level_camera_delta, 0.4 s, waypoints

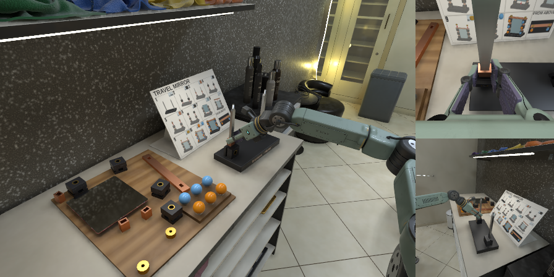R 106 517 892, -55 67 50, 67 0 74, 25. Base. Camera 625, 1 50 87, 100 -1 0

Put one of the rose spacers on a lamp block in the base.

R500505500500501500488 B500500500
